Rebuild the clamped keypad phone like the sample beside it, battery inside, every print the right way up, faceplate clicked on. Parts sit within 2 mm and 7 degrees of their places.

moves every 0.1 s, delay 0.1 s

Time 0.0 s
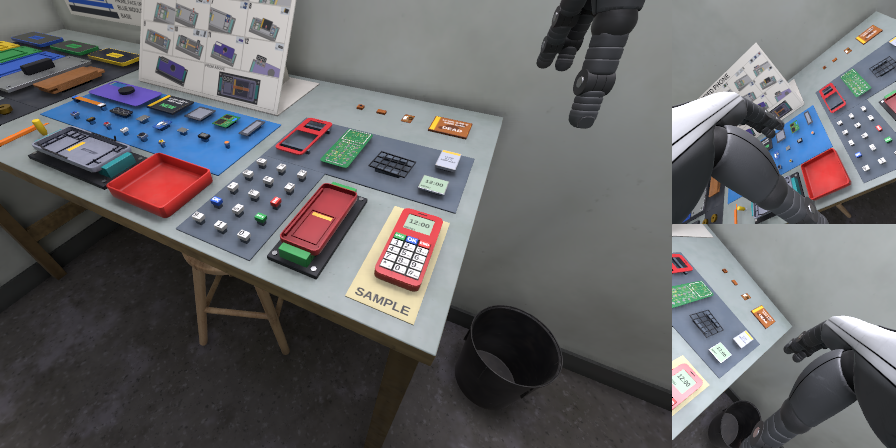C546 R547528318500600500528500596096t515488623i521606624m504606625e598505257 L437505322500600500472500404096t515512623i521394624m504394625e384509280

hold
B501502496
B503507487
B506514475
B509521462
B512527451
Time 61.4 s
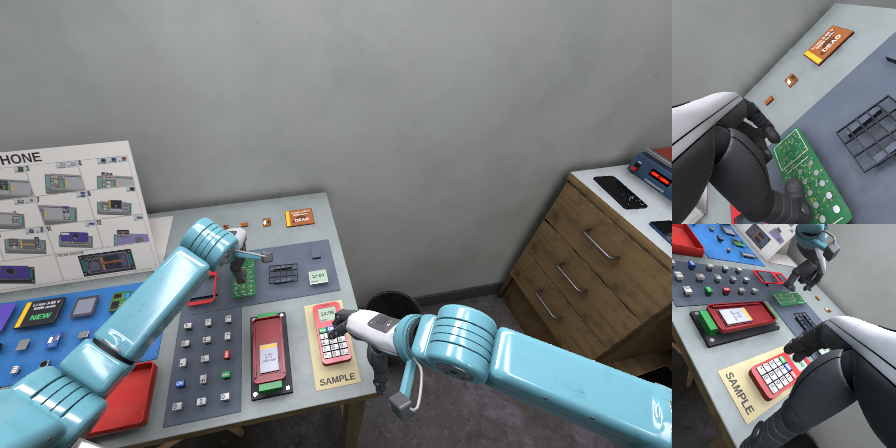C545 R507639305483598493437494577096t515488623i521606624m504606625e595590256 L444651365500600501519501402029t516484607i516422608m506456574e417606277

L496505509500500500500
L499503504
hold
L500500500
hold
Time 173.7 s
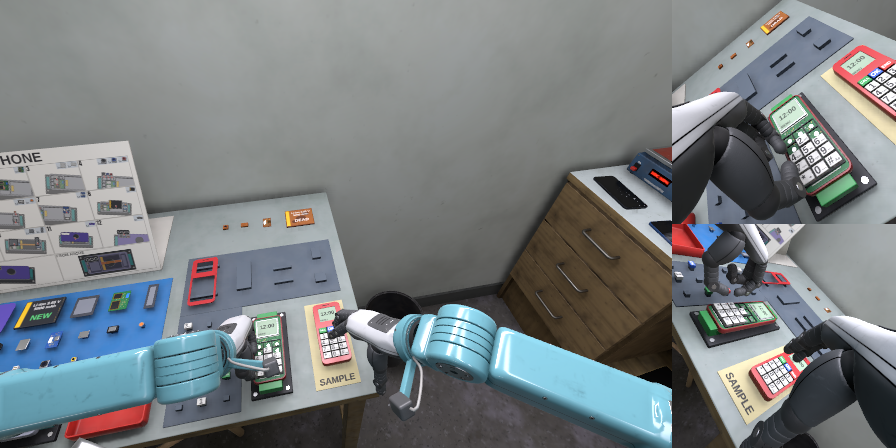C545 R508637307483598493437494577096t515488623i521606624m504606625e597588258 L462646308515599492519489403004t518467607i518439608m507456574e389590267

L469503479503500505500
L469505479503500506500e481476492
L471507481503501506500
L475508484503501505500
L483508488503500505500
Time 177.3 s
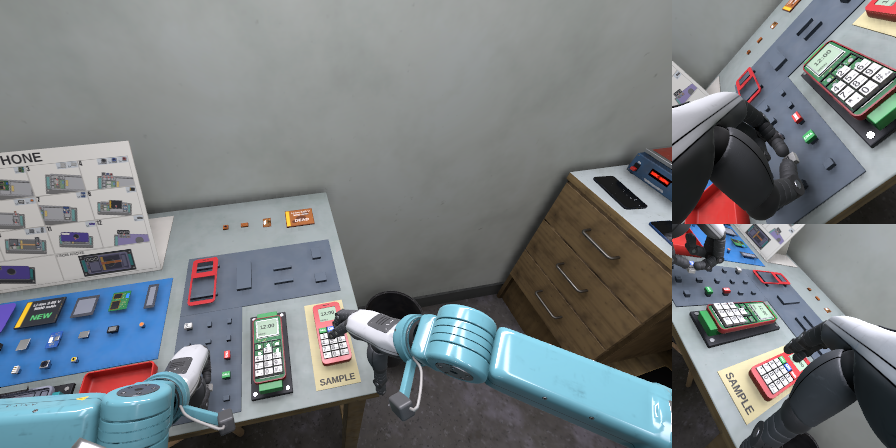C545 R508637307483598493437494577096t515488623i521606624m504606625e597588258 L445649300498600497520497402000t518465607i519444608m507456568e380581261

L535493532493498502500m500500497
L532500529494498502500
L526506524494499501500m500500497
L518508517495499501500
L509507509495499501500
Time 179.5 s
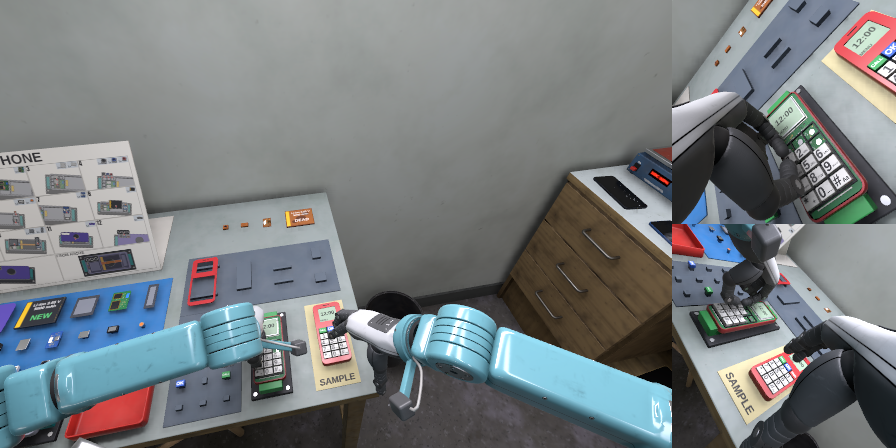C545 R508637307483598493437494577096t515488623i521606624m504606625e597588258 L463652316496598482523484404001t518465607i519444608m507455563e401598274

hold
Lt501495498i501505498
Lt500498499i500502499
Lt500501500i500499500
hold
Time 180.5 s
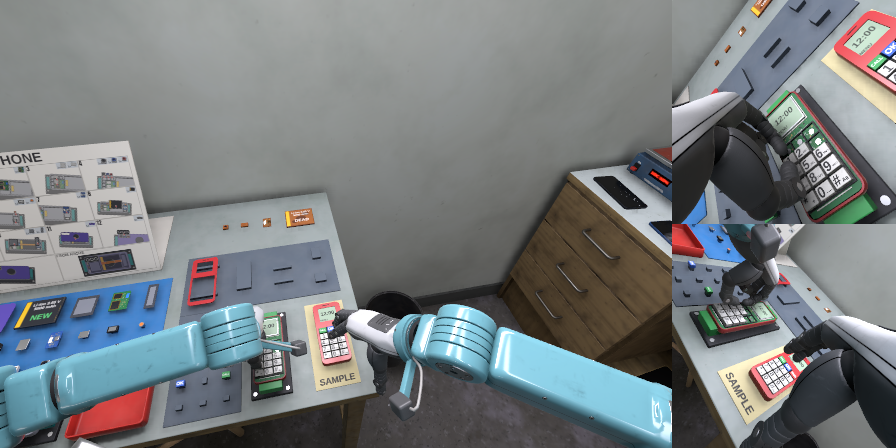C545 R508637307483598493437494577096t515488623i521606624m504606625e597588258 L463652316496598482523484404004t518467606i518440608m507456566e401598273

L499497501i500499500m500500504
L497493501
L490489504502500500500m499500502
L481486506503501500500
L470488510503501499500m500500502e471476499
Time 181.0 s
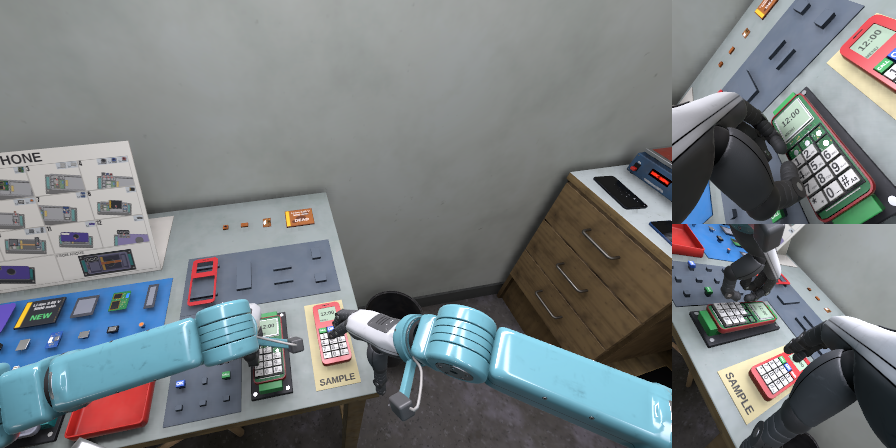C545 R508637307483598493437494577096t515488623i521606624m504606625e597588258 L461649316496599484523485404004t518467606i518439608m507456572e399596274

L461492513504501499500e465468497
L457497514505500499500m500500501e465464494
L457501514505500499500
L457504515504501499500
L457506515504501499500
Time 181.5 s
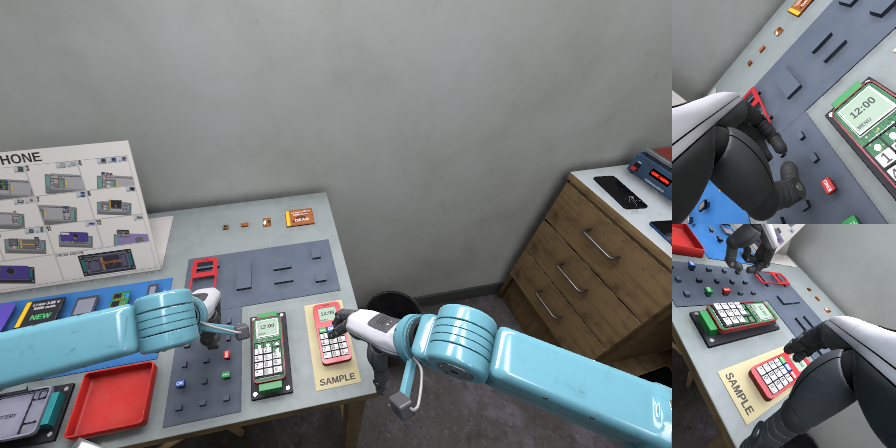C545 R507638305483598493437494577096t515488623i521606624m504606625e595589256 L440647321498600491521492403004t518467606i518439608m506457574e381582269

L462507513505501499500
L470508510505501499500
L480507506505500499500
L489506503504500500500
L496504501502500500500
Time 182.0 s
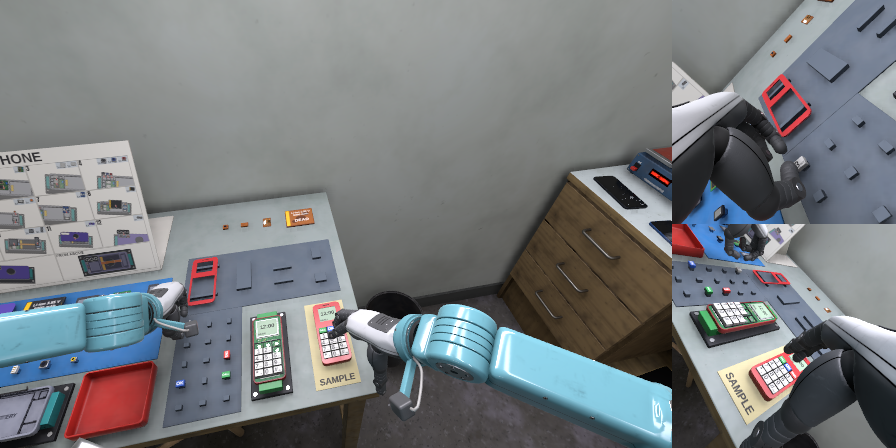C545 R507639305483598493437494577096t515488623i521606624m504606625e595590256 L423651327500600499520499402004t518467606i518439608m506457574e373569267

hold
hold
hold
L501503501t500501500i500499500
L501506502
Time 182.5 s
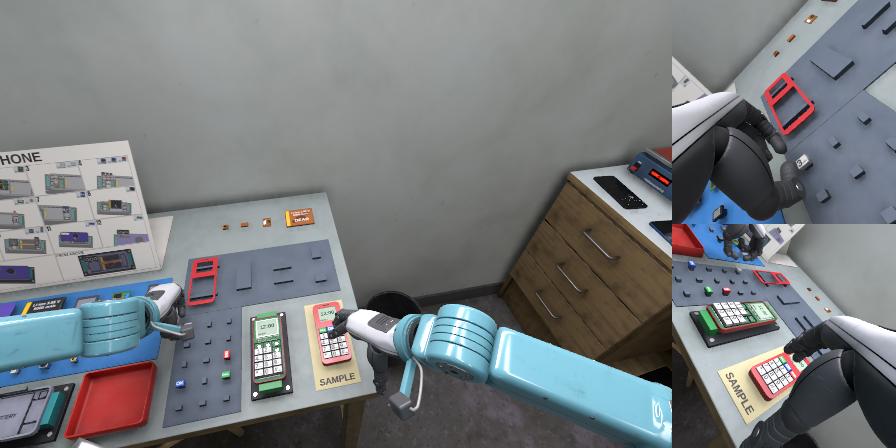C545 R507639305483598493437494577096t515488623i521606624m504606625e595590256 L422652328500600501520501402005t518468606i518439608m506457574e373569266

L501508502500501500500
L501508502
L501508502500501500500
L501508501
L500507501
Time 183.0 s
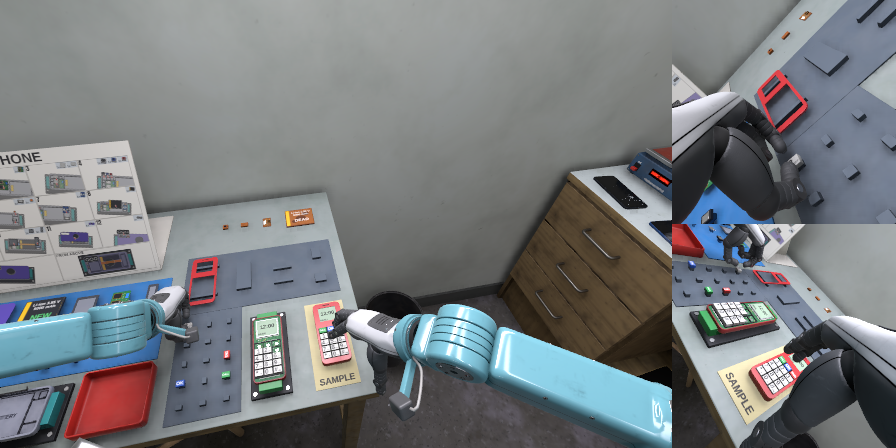C545 R507639305483598493437494577096t515488623i521606624m504606625e595590256 L422656329500600501518501402006t518468606i518438608m506456574e375572266

L500505500
L500503500
hold
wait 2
Lt500495500i501505500
hold
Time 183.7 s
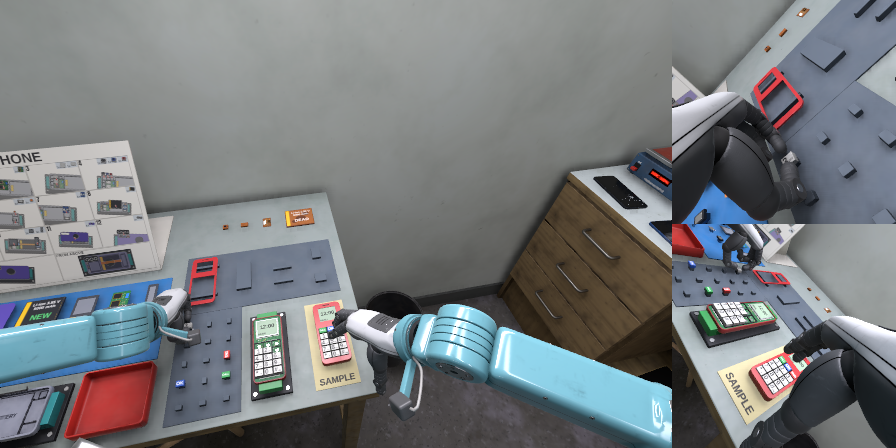C545 R507639305483598493437494577096t515488623i521606624m504606625e595590256 L422658329500600501518501402006t518468606i518438608m506456574e375574265

Li500505500
Li500505500
Lt500502499i500501499
Lt500500498i500503497m500500499
Lt501496497i501504497m500500497
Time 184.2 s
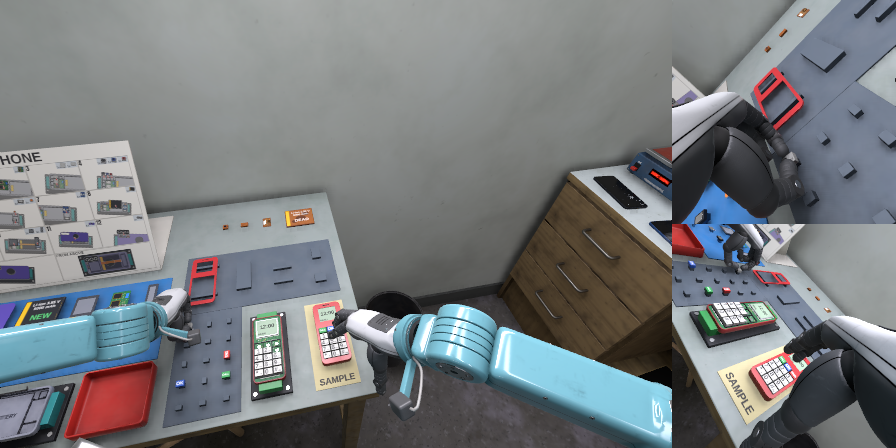C545 R507639305483598493437494577096t515488623i521606624m504606625e595590256 L422658329500600501518501402000t518465607i519443609m506457574e375574265

hold
L500498500t501494497i501505498m500500497
L501494500m500500497
L506489498499500500500m500500497
L514483496498500501500t500494498m500500497
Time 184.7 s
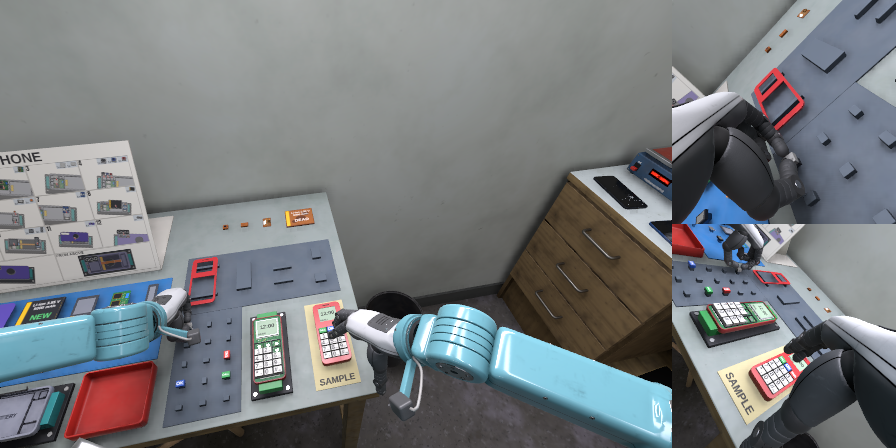C545 R507639305483598493437494577096t515488623i521606624m504606625e595590256 L422657329500600501518501402000t518465606i519444608m506456570e375573265

L524481494497499501500
L533483491496499501500i501506497m500500497
L540487489496499501500
L543491488496499501500m500500497e524531510
L543495488496499501500
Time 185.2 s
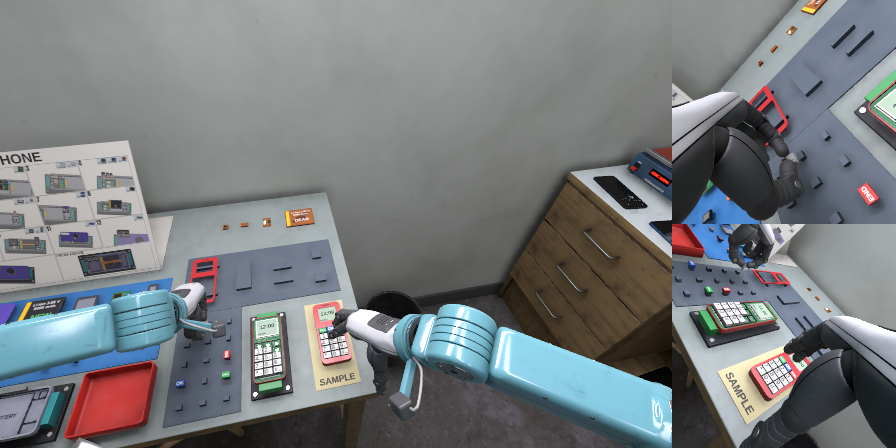C545 R507639305483598493437494577096t515488623i521606624m504606625e595590256 L436649325498600496520496402000t518465607i519444608m506456565e379580268

L543497488496499502500
L543500488495499502500m500499499
L543502488495498501500
L540504489496498501500
L534507491496499501500
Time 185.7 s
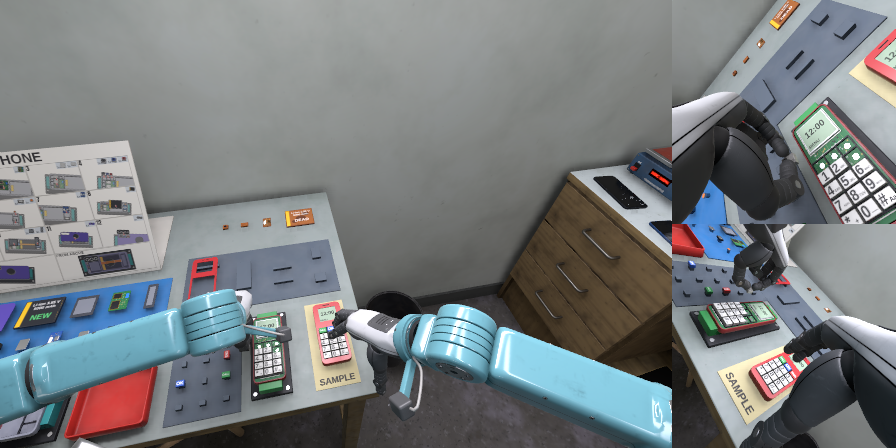C545 R507639305483598493437494577096t515488623i521606624m504606625e595590256 L458647318496599488522489403001t518465607i519444608m506456563e397597273

L524507494496499501500
L512507497496499501500
L504505499
hold
hold
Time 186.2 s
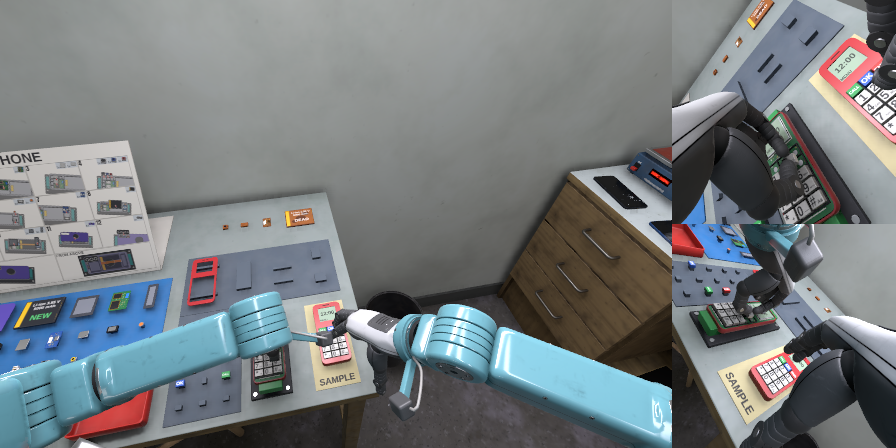C545 R507639305483598493437494577096t515488623i521606624m504606625e595590256 L469651315494598481524483404001t518465607i519444608m506455563e409604275

hold
L500503500500499500500
L500506500499498500500e501499501
L500506500e500499502
L500504501
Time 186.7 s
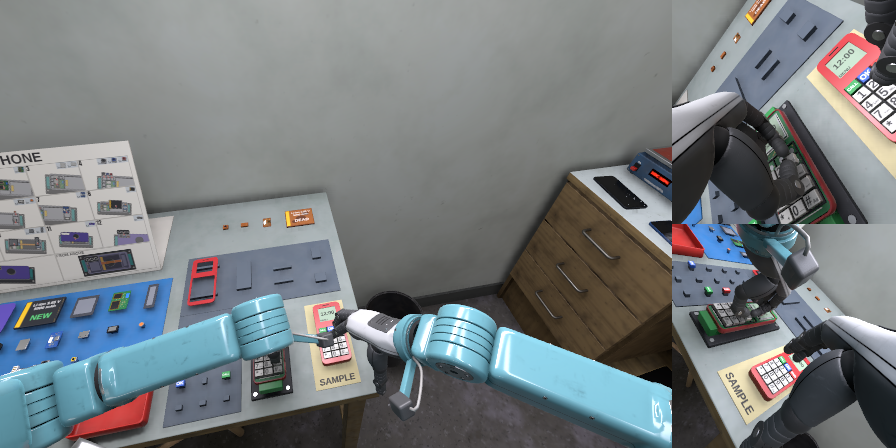C545 R508637307483598493437494577096t515488623i521606624m504606625e597588258 L471651317495598481526483405001t518465607i519444608m506455563e411602276

hold
L501500501
L501500501
hold
hold
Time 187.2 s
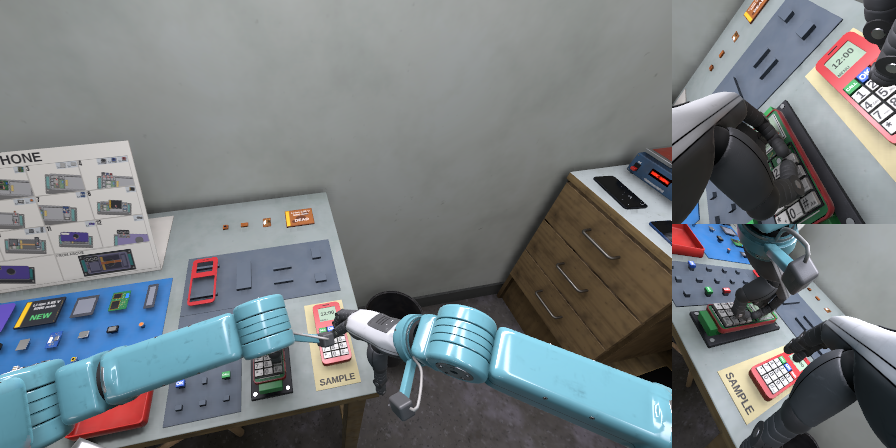C545 R508637307483598493437494577096t515488623i521606624m504606625e597588258 L471652317495598480526482405001t518466607i519444608m506455563e411602277

Lt500495497i500504498
Lt500498499i500501499
Lt500501500i500499500
Lt500502500
Lt500503500i500498500
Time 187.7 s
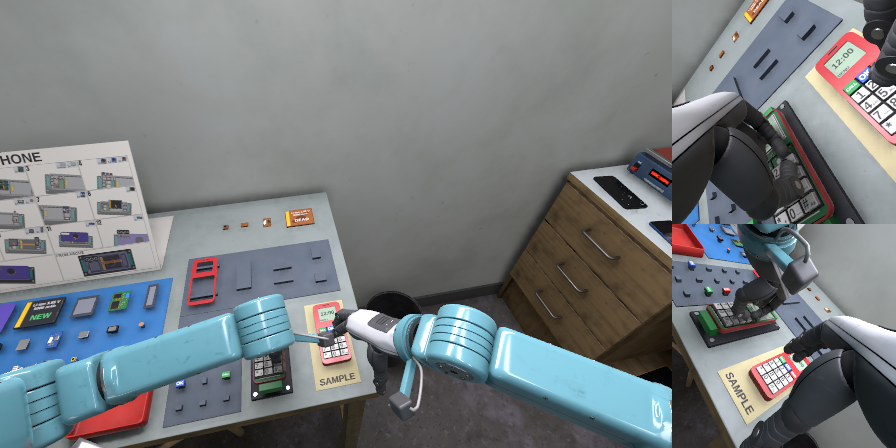C545 R508637307483598493437494577096t515488623i521606624m504606625e597588258 L471652317495598480526482405001t518466607i519444608m506455563e411602277

Lt500502500i499496500m500501504
Lt500499500m500500506
Lt500499500m500500506
Li500499500m500500503
L499497499m500500502
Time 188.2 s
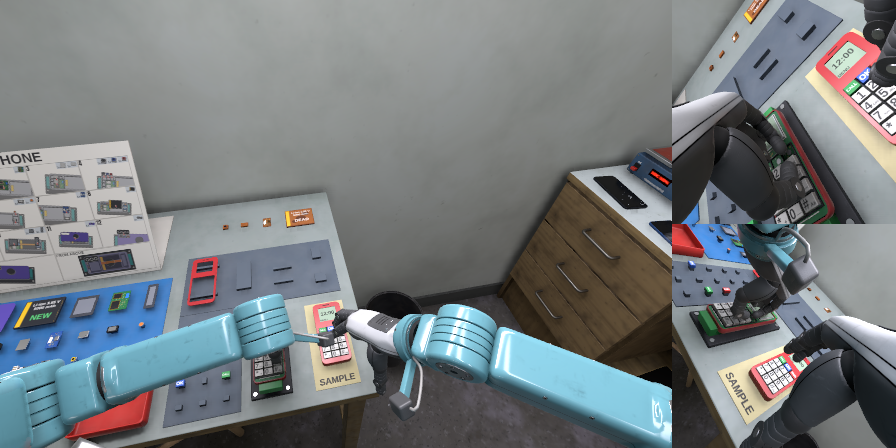C545 R508637307483598493437494577096t515488623i521606624m504606625e597588258 L471652317495598480526482405004t517467607i518440608m506456569e411602277

L498494499501501500500m500500502
L496493498501506500500m500500502
L494493497501511500500m500500502
L493494497502515499500m500500502
L492495496502518499500m500500502
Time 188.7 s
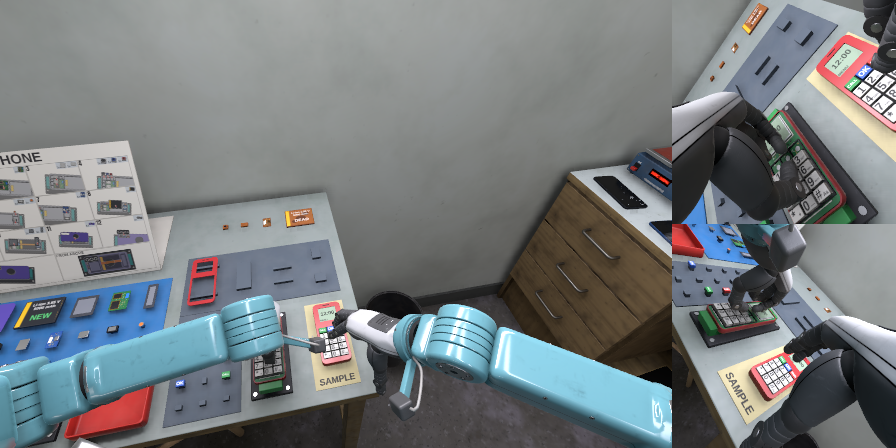C545 R508637307483598493437494577096t515488623i521606624m504606625e597588258 L469648316493598483515484402004t517467607i518439608m506456572e407600277

L492496496502520499500m500500502
L491497496502520499500
L491498495502519498500
L490498495502519498500
L490499496502519498500
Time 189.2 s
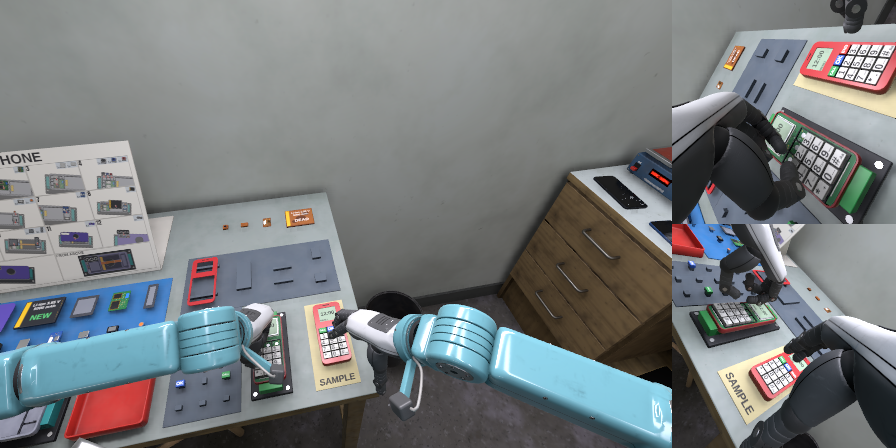C545 R508637307483598493437494577096t515488623i521606624m504606625e597588258 L464647314490599490480488403004t517467607i518439608m506456574e394591275

L490500496501519498500
L491500495501520498500
L490500496501520498500
L490500496501519497500
L490501496501519497500
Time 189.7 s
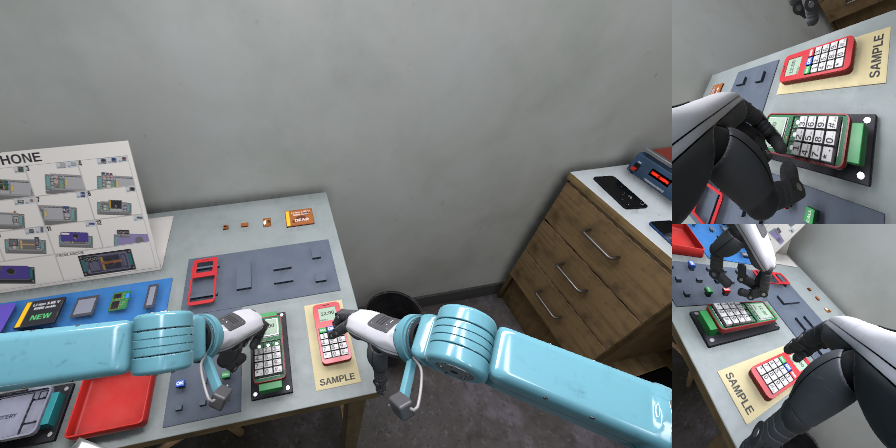C545 R508637307483598493437494577096t515488623i521606624m504606625e597588258 L459647312492600496444492418004t517467607i518439608m506456574e381576274

L490502496501519498500
L490502496501519498500
L490501496500519497500
L490502496500520497500
L490503496500520498500
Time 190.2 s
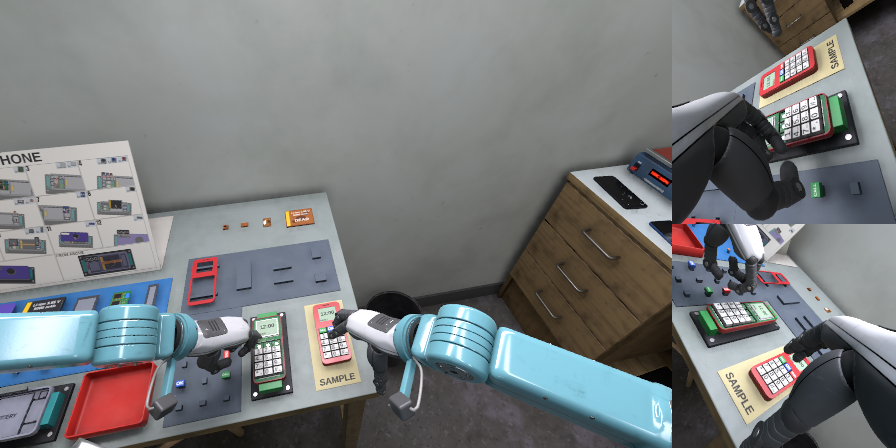C545 R508637307483598493437494577096t515488623i521606624m504606625e597588258 L454647310495600500420496440004t517467607i518439608m506456574e376566274

L490503496500520498500
L491503496499519497500
L491504497499519497500
L493505498500517498500
L495505498500515498500
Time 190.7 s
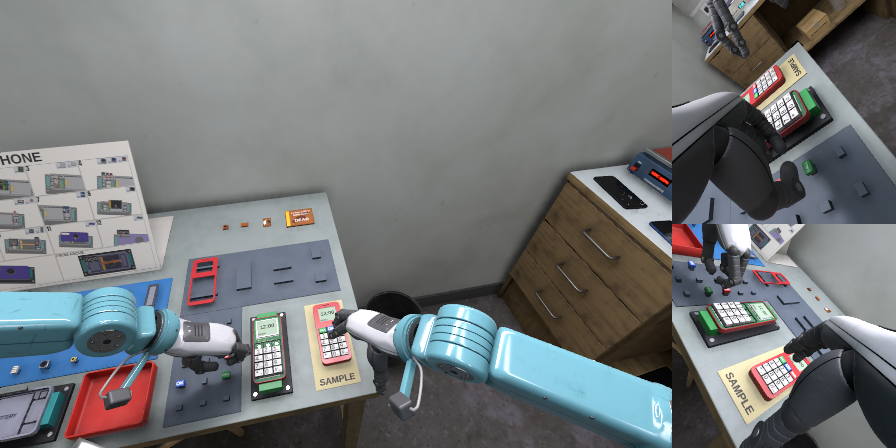C545 R508637307483598493437494577096t515488623i521606624m504606625e597588258 L449649309500600501404500470004t517467607i518439608m506456574e375559276

L498503498499509499500
hold
hold
hold
L501504499t500503500i499497500
L502507499
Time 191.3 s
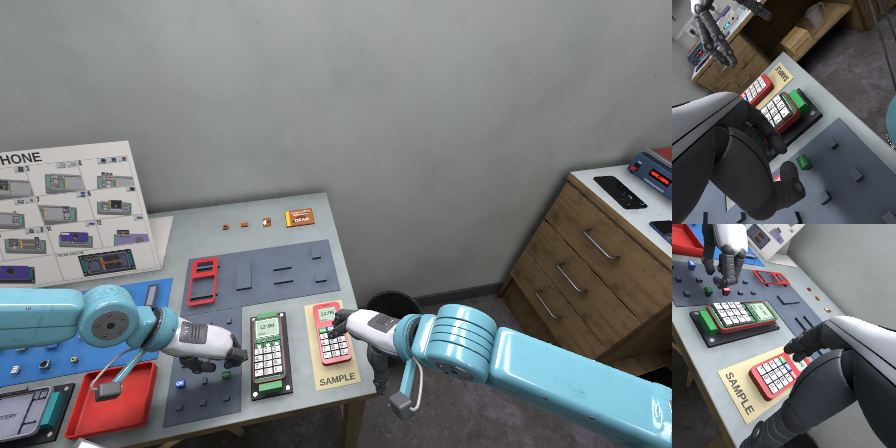C545 R508637307483598493437494577096t515488623i521606624m504606625e597588258 L448650308501600500402501481004t517467607i518439608m506456574e375559277

L502508499
L502508499i500499500
L502508499
L501508499
L500507500
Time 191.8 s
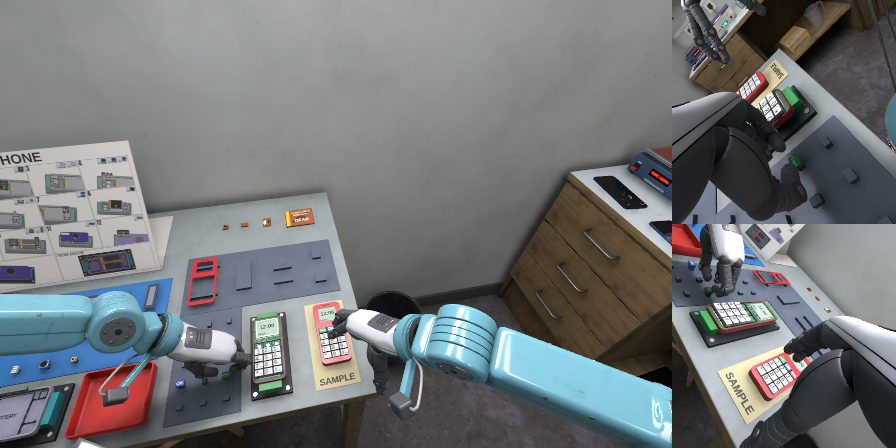C545 R508637307483598493437494577096t515488623i521606624m504606625e597588258 L449654308501600500402501481009t517470607i518436608m506456574e377562278

L500505500
L500503500
hold
hold
hold
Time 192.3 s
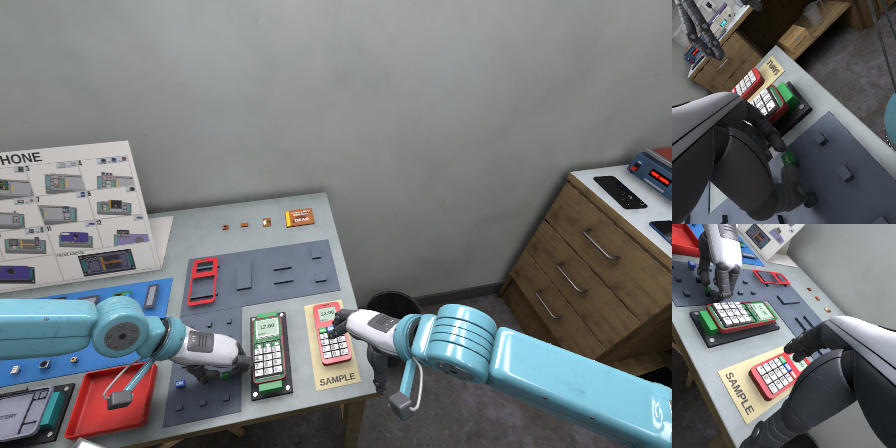C545 R508637307483598493437494577096t515488623i521606624m504606625e597588258 L449657307501600500402501481009t517470607i518436608m506456574e377563278

Lt500495500i500505500
hold
Li501505500
Li501505500
Lt500502499i500502499
Lt500499498i500503498m500500498
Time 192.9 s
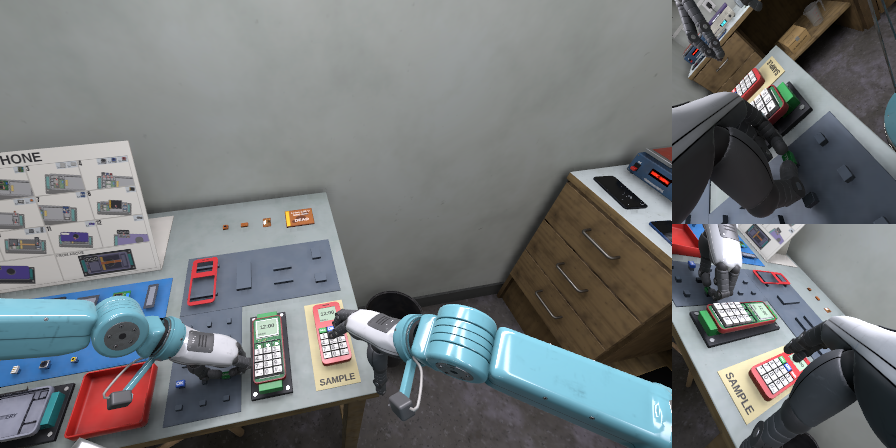C545 R508637307483598493437494577096t515488623i521606624m504606625e597588258 L449656307501600500402501481002t517466607i518441609m506456574e377563278

L500498500m500500497
L501494500t501496498i501504498m500500497
L503487503501499501500t501495498i501505498m500500497
L507479506502499502500m500500497
L515477512503499504500t501494497i501506497m500500497
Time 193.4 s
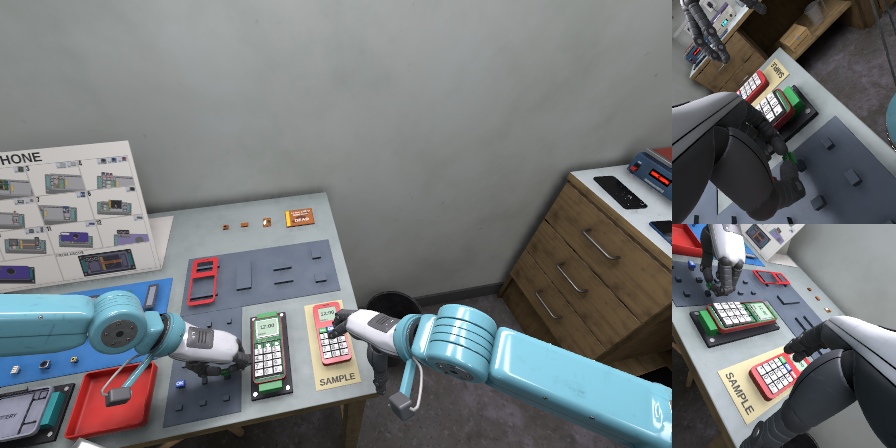C545 R507639305483598493437494577096t515488623i521606624m504606625e595590256 L449653307499600501402499480003t518467606i518442608m506456569e375562276

L525480520503499505500m500500497
L529490523503499506500e516517519
L526501521504499506500t500494497m500500497
L518508515504499506500
L509508507503499505500
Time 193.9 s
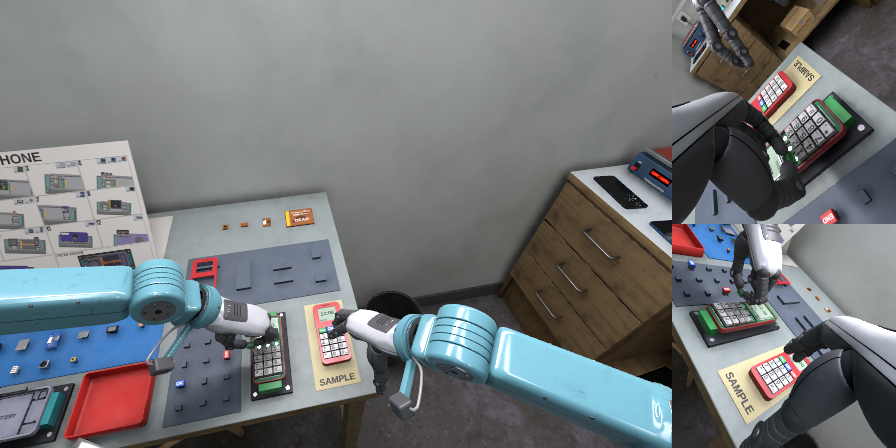C545 R507639305483598493437494577096t515488623i521606624m504606625e595590256 L460649316490599507403492478003t518467606i518442608m507456565e381568282

L503505502502499504500m500499498
L501503500501500502500
hold
hold
hold
L500503500
